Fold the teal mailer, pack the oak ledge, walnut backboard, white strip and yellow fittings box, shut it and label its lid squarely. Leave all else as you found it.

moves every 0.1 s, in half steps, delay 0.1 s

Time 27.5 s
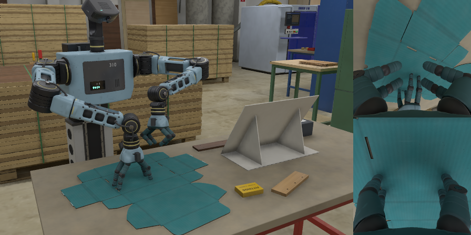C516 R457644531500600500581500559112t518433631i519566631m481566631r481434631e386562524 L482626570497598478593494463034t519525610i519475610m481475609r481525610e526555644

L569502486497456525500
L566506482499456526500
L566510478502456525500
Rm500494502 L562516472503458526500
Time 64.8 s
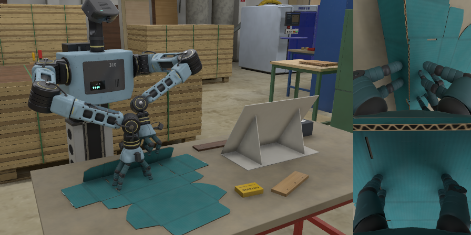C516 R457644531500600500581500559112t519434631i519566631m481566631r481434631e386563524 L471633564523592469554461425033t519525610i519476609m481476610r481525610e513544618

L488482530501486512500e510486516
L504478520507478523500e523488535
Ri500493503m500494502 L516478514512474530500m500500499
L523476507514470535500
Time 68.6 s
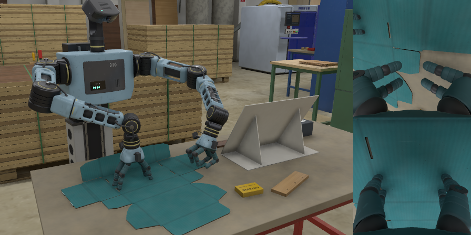C516 R457644531500600500581500559112t519434631i519565631m481566631r481434631e386563524 L519641549466591475573542553034t519525610i519475610m481475609r481525610e521564632

Rt500507502 L492534494
Ri500494503r500508503 L490524493
L487514490
Rm500494502 L484506486
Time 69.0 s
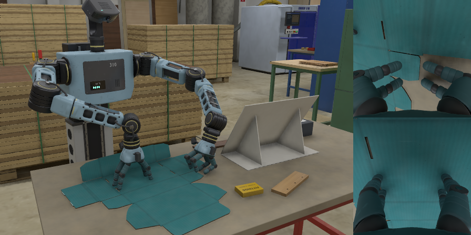C516 R457644531500600500581500559112t519434631i519566631m481566631r481434631e386563524 L518646548466591475573542553034t519525610i519475610m481475609r481525610e519566630

L483502485
L485502489
L489502490
L490498493
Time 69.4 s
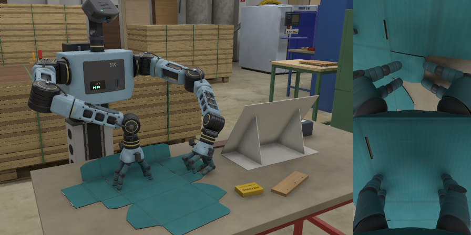C516 R457644531500600500581500559112t519434631i519566631m481566631r481434631e386563524 L516646547466591475573542554034t519525610i519475610m481475609r481525610e519566629

L492490494
L492482494
Rm500495501 L490476493t500499499
L491472491t500499500i500501500m500501500
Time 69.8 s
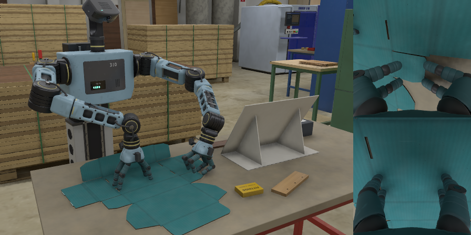C516 R457644531500600500581500559112t519434631i519566631m481566631r481434631e385563524 L516645547466591475573542554034t519526610i519475610m481475609r481526610e519566629

Ri500494502 L489472490t500497498i500504498m500504498r500496498
L487474490i500505498m500505498r500495498
Rm500496502 L485474489t500496498
L484476488t500498499i500501499m500501499r500497499
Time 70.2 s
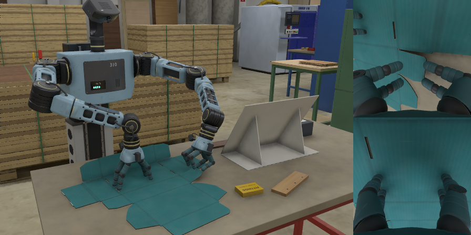C516 R457644531500600500581500559112t519434631i519566631m481565631r481434631e386563524 L515640546466591475573542554030t519525610i519479608m481478608r481525609e520563630

L482478487t500499500i500499500m500499500r500498500
L487478490t500500501i500498501m500498501r500499500
Rt500508502 L495478496i500497501m500498501e504484502
L510492507m500498501r500500501
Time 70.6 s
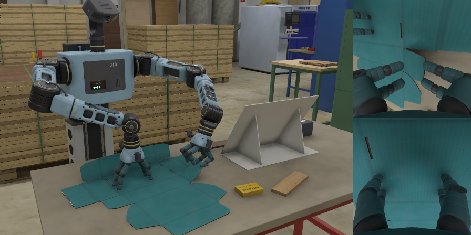C516 R457644531500600500581500559112t519434631i519566631m481566631r481434631e386563524 L514636545466591475573542554030t519525609i519479608m481478608r481525609e520561630

L528518520
Rt500507503r500508503 L534542522i500498501m500498501r500501500
L527560517i500498501m500498501
Rr500507503 L514560509
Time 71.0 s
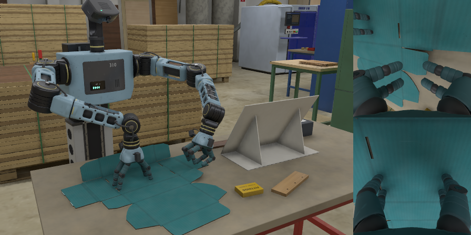C516 R457644531500600500581500559112t519434631i519567631m481566631r481434631e386563524 L517639548466591475573542553032t519525610i519476609m481476609r481525610e521563631

L504548502
L500530500t500500499
Rt500506503m500495503
hold
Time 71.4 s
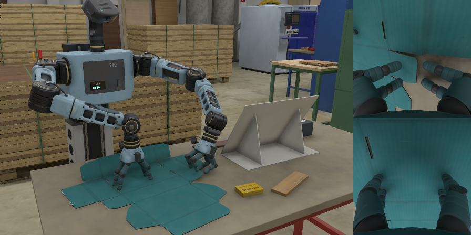C516 R457644531500600500581500559112t519434631i519566631m481566631r481434631e386563524 L518646549466591475573542553033t519525610i519475610m481475609r481525609e520566630

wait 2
L499502497
Rt500507501
Rm500495501 L495500496498500504500
L491498491495500506500
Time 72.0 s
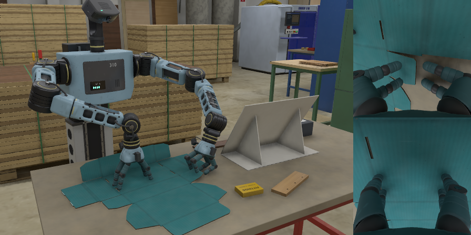C516 R457644531500600500581500559112t519434631i519566631m481566632r481434632e386563524 L518646549466591475573542553033t519525609i519475610m481475609r481525609e520567630

Rt500506502m500494501r500507502 L487496490492500512500
L484492486490500511500
L477470483493500510500e504490502
L467450476e504472495
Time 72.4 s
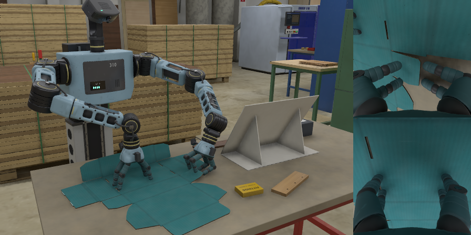C516 R457644531500600500581500559112t519434631i519566631m481566631r481434631e386563524 L516645547461588471571548552033t519525609i519475610m481475609r481525609e520568631

Rt500506503 L448442460504500497500
L430450447509500491500
Rm500495502 L414468438514500480500t500500501
L409488435519500474500
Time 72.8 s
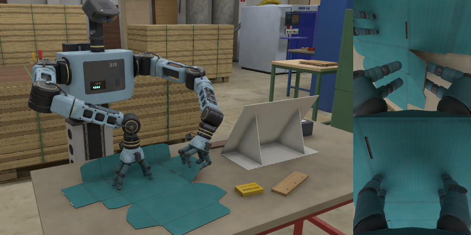C516 R457644531500600500581500559112t519434631i519566631m481566631r481434631e386563524 L508637541463589473572546552034t519525609i519475610m481475609r481525609e518562626

L412510437521500470500
L421528441522500468500
L438540453516500475500e422506417
L454542465513500482500
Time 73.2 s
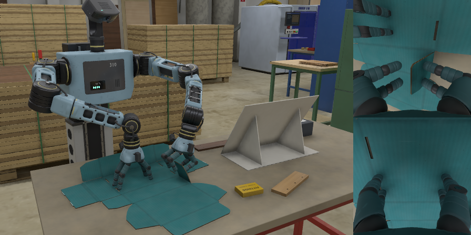C516 R457644531500600500581500559112t519434631i519566631m481566631r481434631e386563524 L495638532477596484578528556034t519525610i519475610m481475609r481525609e507560611

L471538478t500500499
Rm500495503 L483528485
Rr500507503 L495508496
L510486507496500503500
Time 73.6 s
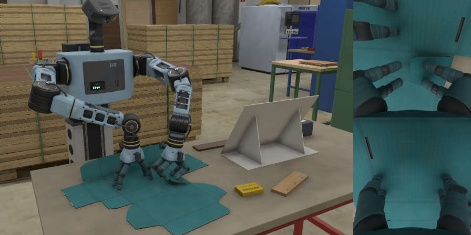C516 R457644531500600500581500559112t519434631i519566631m481566631r481434631e386563524 L490644528483598488579521557034t519525609i519475610m481475609r481525609e501563606

L528464520491500509500
L545450532490500513500
L547456537492500507500
Rm500494502 L539472538499500497500
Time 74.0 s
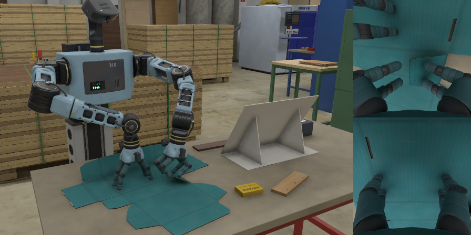C516 R457644531500600500581500559112t519434631i519566631m481566631r481434631e386563524 L493639531480597484578526557034t519525609i519475610m481475609r481525609e507560611

Rt500506502 L529488533506500487500e519466520
L520496529509500480500e507470503
Rm500494501 L516500527511498476500e500468496
L514502526512498475500
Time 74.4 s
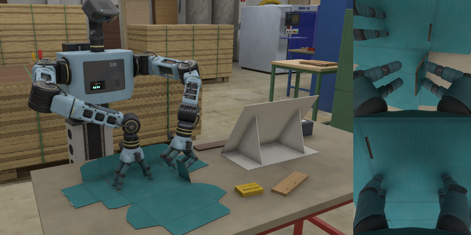C516 R457644531500600500581500559112t519434631i519566631m481566631r481434631e386563524 L499636537485598485580520557034t519525609i519475610m481475609r481525609e512554616

Rr500507502 L514502526512498475500
L512504526514500475500
L510504520511500481500
L507504514509500486500
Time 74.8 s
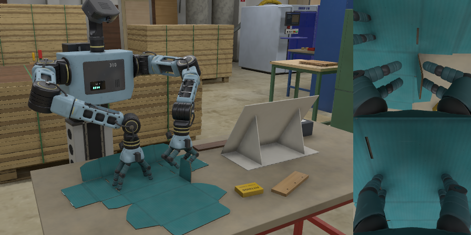C516 R457644531500600500581500559112t519434631i519566631m481566631r481434631e386563524 L501636541498600491581508559034t519525609i519475610m481475609r481525609e512551615

L505502509504500491500
Rt500506502m500495503
hold
hold
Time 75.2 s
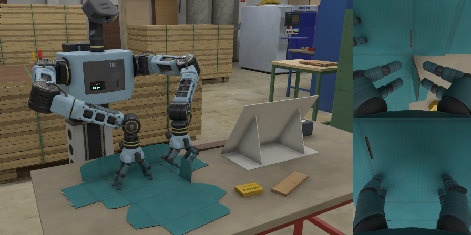C516 R457644531500600500581500559112t519434631i519566631m481566631r481434631e386563524 L503636543504600494581500559034t519525609i519475610m481475609r481525609e511549615

hold
Ri500493503
Rm500494502
L498502499
Rr500506503
Rm500494502
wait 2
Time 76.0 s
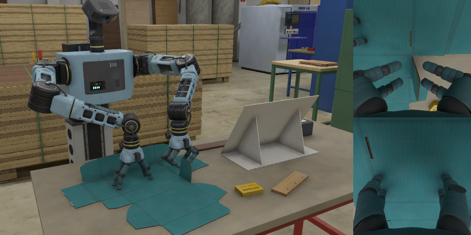C516 R457644531500600500581500559112t519434631i519566631m481566631r481434631e386563524 L502636543504600494581500559034t519525609i519475610m481475609r481525609e511549615

Ri500493502 Lt500494506i500504503m500504503r500496503
Rr500507502
Lt500495506i500504503m500506501r500494501
Lt500502506i500504503m500510495r500490495
Lt500505506i500504503m500510495r500490495
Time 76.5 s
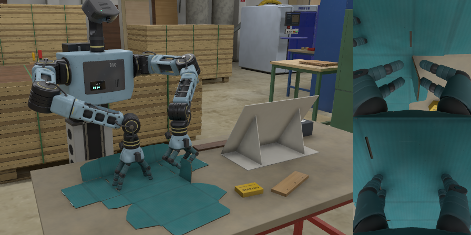C516 R457644531500600500581500559112t519434631i519566631m481566631r481434631e386563524 L502636543504600494581500559025t519520616i519479612m481480612r481521611e511549615

Lt500506506i500502503m500509495r500491495
Lt500507505i500500503m500508496r500492496
Lt500508505i500498503m500507497r500493497
Lt500508505i500497503m500507497r500493497
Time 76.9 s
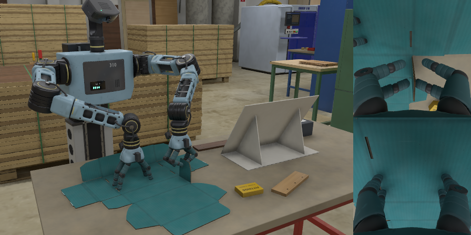C516 R457644531500600500581500559112t519434631i519566631m481566631r481434631e386563524 L502636543504600494581500559031t519528623i519481616m481490606r481510606e511549615

Lt500508504i500497503m500506497r500494497
Lt500508504i500497503m500507497r500493497
Lt500509503i500497503m500507496
Lt500509503i500496503r500494496
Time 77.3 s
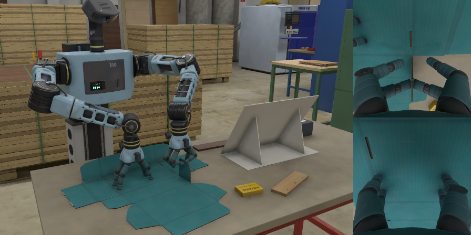C516 R457644531500600500581500559112t519434631i519566631m481566631r481434631e386563524 L502636543504600494581500559045t519538629i519477620m481493606r481507606e511549615

Lt500509502i500496503
L496500503
L491496509i500496502
L484492521
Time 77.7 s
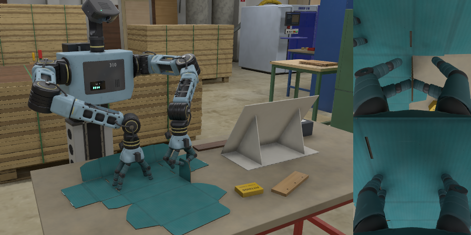C516 R457644531500600500581500559112t519434631i519566631m481566631r481434631e386563524 L502636543504600494581500559058t519548631i519473623m481493606r481507606e511549615

L475490535
L469494543
Rt499505502 L465500547
L465506547e511480518
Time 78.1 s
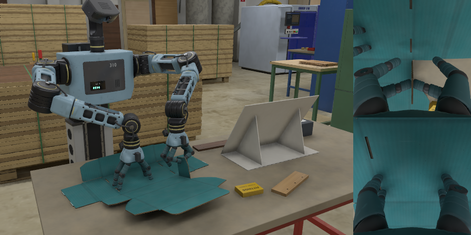C516 R457644531500600500581500559112t519434631i519566631m481566631r481434631e386563524 L499635548504600494581500559061t519548631i519471624m481493606r481507606e514546618

Ri500494503 L466512544
L471516537
Rt500506502 L478514529
Rr500507503 L484512519
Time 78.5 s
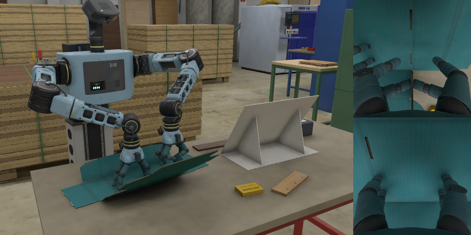C516 R457644531500600500581500559112t518434631i519566631m481566631r481434631e386563524 L494636555505600494581500559061t519548631i519471624m481493606r481507606e515544620

hold
hold
hold
hold
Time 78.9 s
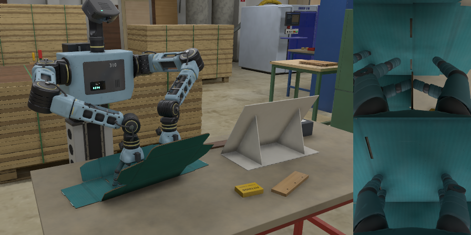C516 R457644531500600500581500559112t518434631i519566631m481566631r481434631e386563524 L492637557504600494581500559061t519548631i519471624m481493606r481507606e515544621

L495504506505500503500
L493506510509500504500
Ri500493502 L489510515514500507500
L488512516518500508500
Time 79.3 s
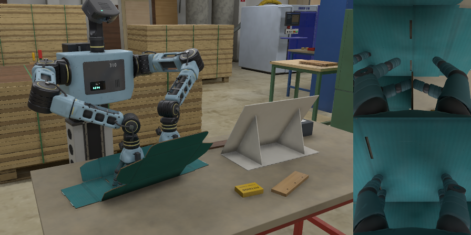C516 R457644531500600500581500559112t518434631i519566631m481566631r481434631e386563524 L492638558503600497581500559061t519548631i519471624m481493606r481507606e515545620

Rt500505503 L487514518522500510500
L485514517522500510500
L485516517521500512500
Rt500506502 L486518516521500512500
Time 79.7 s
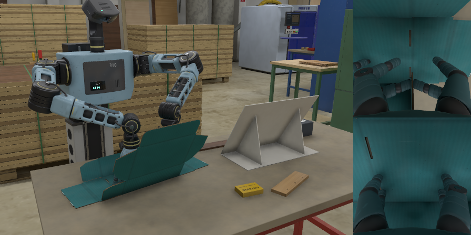C516 R457644531500600500581500559112t518433632i519566631m481566631r481434631e386563524 L490639560498600508581497559061t519548631i519471624m481493606r481507606e514548618

Ri500494502 L485526517517500510500
L485532517514500507500
Rr500508502 L488536516
L492534512e493512490
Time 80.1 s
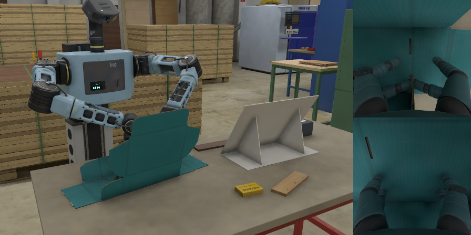C516 R457644531500600500581500559112t518434631i519566631m481566631r481434631e386563524 L488642563493598516581497558061t519548631i519471624m481494605r481507606e513551617

Rt500506502 Le494506493
hold
L498514504i500497502
hold
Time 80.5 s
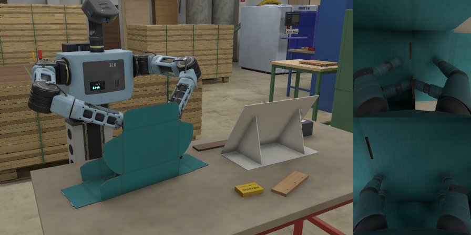C516 R457644531500600500581500559112t518434631i519566631m481566631r481434631e386563524 L487645564493598518581495558062t518549631i519471624m481494605r481507606e512552616

Lt501499501i500497502
Li500497502
Rt500506501 L498516504
Rr500506503 L498522504i500497502
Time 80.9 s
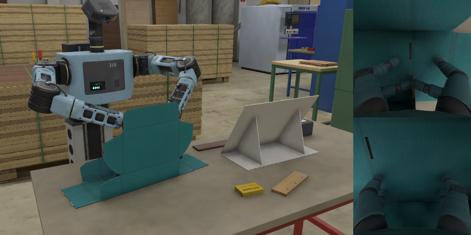C516 R457644531500600500581500559112t518434631i519566631m481566631r481434631e386563524 L487645564493598519581495558063t518549631i519469625m481494605r481507606e512552616

L498524504
Ri500493503 L498526504t500499500i500495502
L500528504i500494502
Rm500493502 Lt500498500i500493502
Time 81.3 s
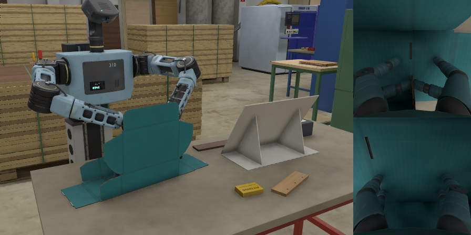C516 R457644531501600499580500559112t518434630i519566631m481566631r481434631e386563524 L487645564493598519581495558063t519550631i519470625m481494605r481507606e512552615

Rt501505503 Lt500496500
Lt500495501i500492502
Lt500494502
hold
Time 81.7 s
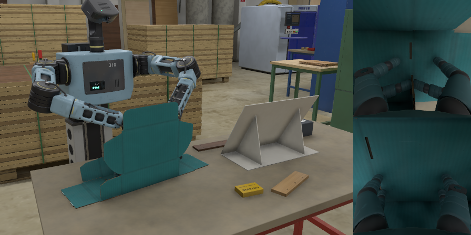C516 R457644531500600499580500559112t519434631i519566631m481566631r481434631e386563524 L487645564492598519581495558063t518549630i519469625m481494605r481507606e512552616

Rm500494503
hold
R496526500t500505502
R496512500
R496492500
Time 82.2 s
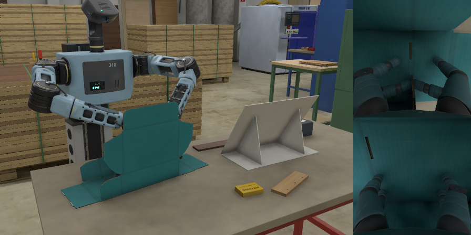C516 R457644531500600500580500559112t519434631i519566631m481566631r481434631e386563524 L487645564493598519581494558063t518549631i519469625m481494605r481507606e512552615

R494458499r500506502
R489424495500500500500m500494502r500505501e475454488
R466402482495500496500t500499500i500500499m500499500r500500499
R439402465490500493500t500496498i500504498m500504498r500496498 L500526504
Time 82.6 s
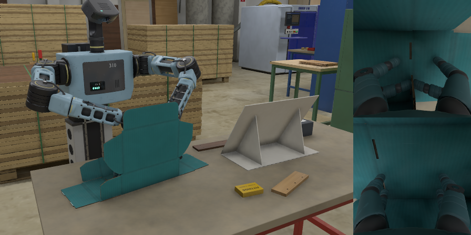C516 R456637531501600500580500559106t519439633i519560633m481561633r481440633e382558522 L487645564493598520581494558063t518549631i519470624m481494605r481507606e512552615

R414416449488500492500i500505498m500505498r500494498
R402432436486500491500i500504499
R401462423488502492500i500503499m500503499
R405492409489502495500t500499500
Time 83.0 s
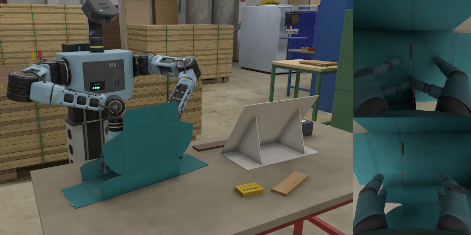C516 R445624524505600494580500560112t519435631i519564632m481564632r481435631e368552520 L487645564493598520581494558063t518549631i519470624m481494605r481507606e512552615

R408516400491500496500e404504512
R410530394493500497500e416506514
R413534393493500497500e426504516
R416534392493500497500
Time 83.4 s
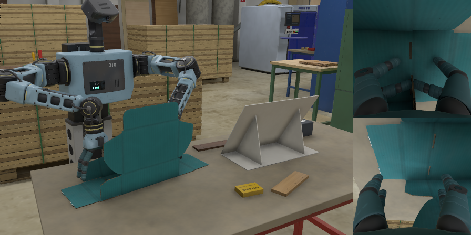C516 R428625507509599488580499559112t519434631i519566631m481566631r481434631e348552522 L487645564493598520581494558063t518549631i519470624m481494605r481507606e512552615

R421534390491500496500
R435534388491500496500
R484528393
R534520408
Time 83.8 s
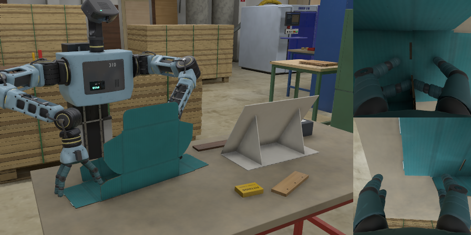C516 R417630491512598485580499560112t519434631i519566631m481566631r481434631e342554524 L487645564493598520581494558063t518549631i519470624m481494605r481507606e512552615

R564510466
R568504530
R543502587e505492498
R519500615
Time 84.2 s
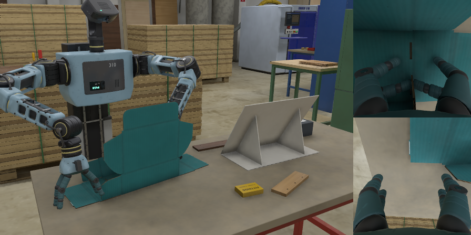C516 R423633484512598484580500559111t519434631i519561633m481566631r481434631e350555522 L487645564493598520581494558063t519550631i519470624m481494605r481507606e512552615

R514502630i500511497
R525502635i500518495
R539502629i500519494
R548502615i500513495
